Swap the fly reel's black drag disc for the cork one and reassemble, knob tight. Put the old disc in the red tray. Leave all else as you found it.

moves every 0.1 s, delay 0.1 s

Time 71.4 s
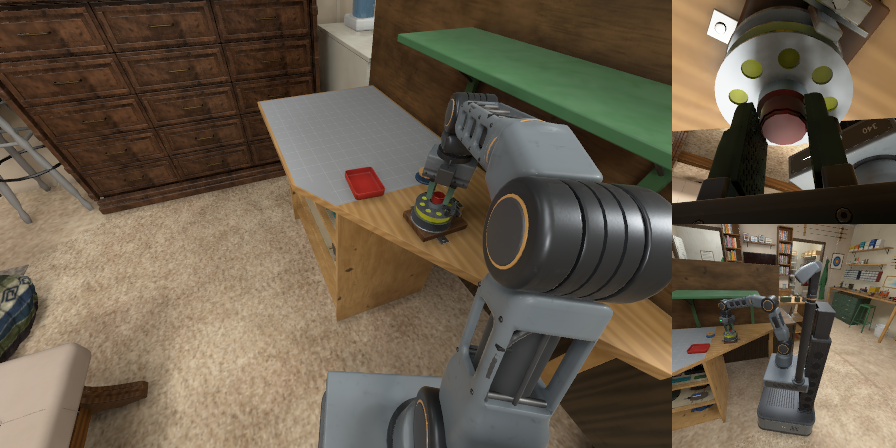C546 R561601371500600500590500456028e548541288

hold
R500500500500500500500
hold
hold
hold
R500500500500500500511
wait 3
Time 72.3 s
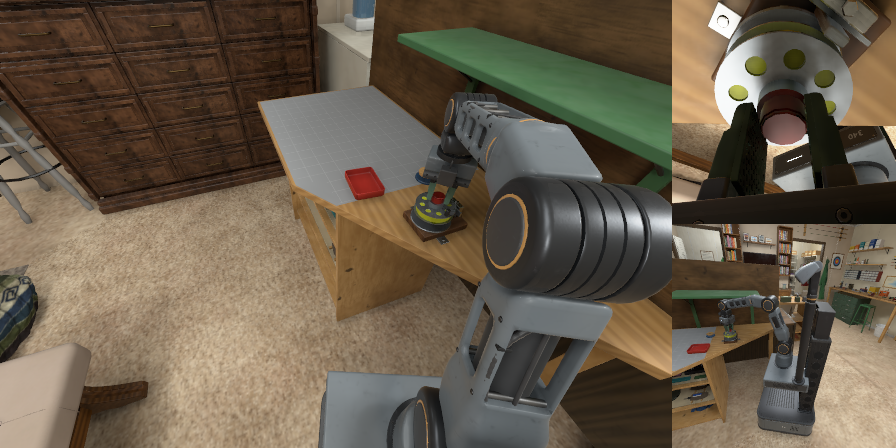C546 R561601371500600500591500458030e548541289

hold
hold
R500500500500502500500
R500499500500519500500
R500497500500540500500
R500498500500551500500
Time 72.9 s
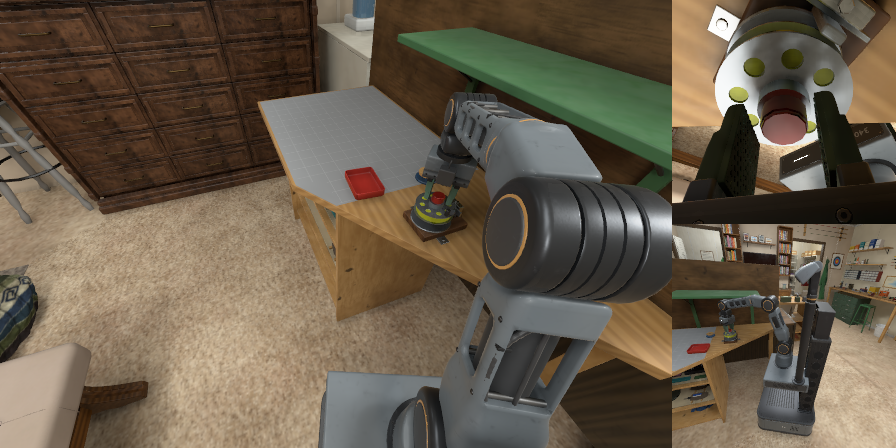C546 R561601371500600500581500441039e548541289

R500499500500554500500
R500500500500555500500
R500500500500554500500
R500500500500554500500
R500500500500555500500
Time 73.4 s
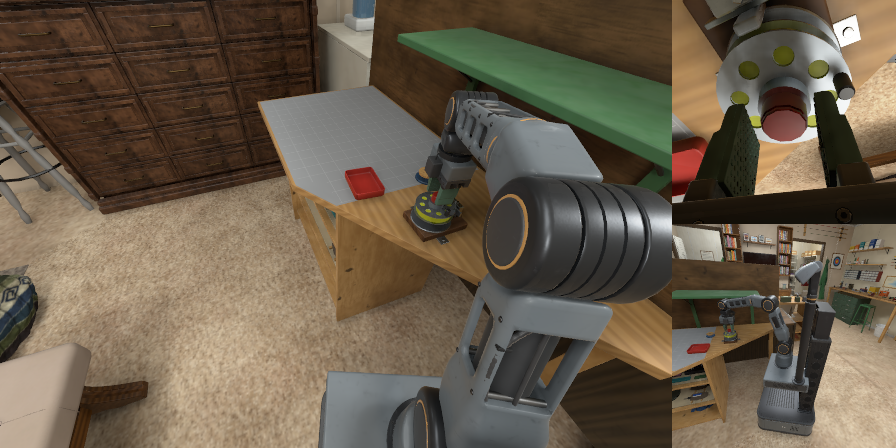C546 R561601371500600500493500400039e548541289

R500501500500555500500
R500501500500555500500
R500500500500554500500
R500500500500554500500
R500500500500554500500
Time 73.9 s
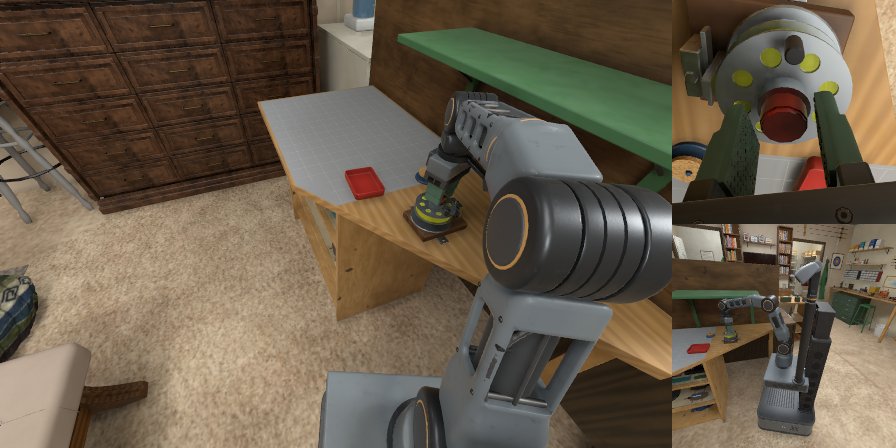C546 R561601371500600500411500454039e548541288

R500500500500554500500
R500500500500554500500
R500500500500555500500
R500500500500555500500
R500500500500554500500
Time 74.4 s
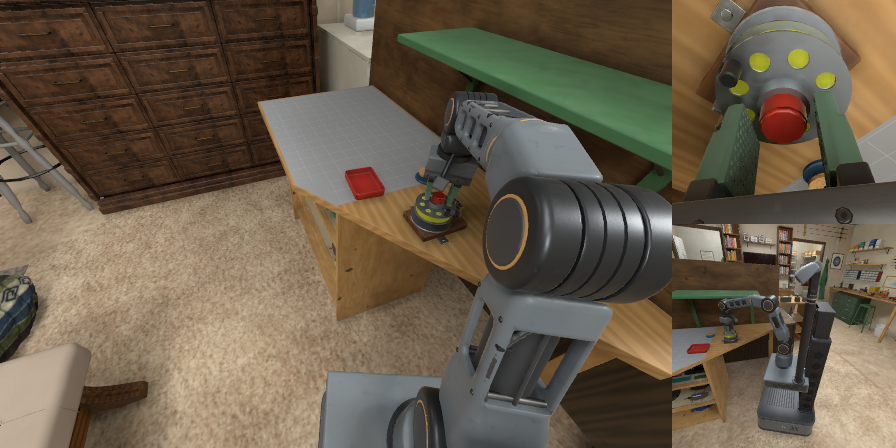C546 R561601371500600500415500552039e548541289

R500500500500554500500
R500500500500554500500
R500500500500555500500
R500500500500555500500
R500500500500554500500
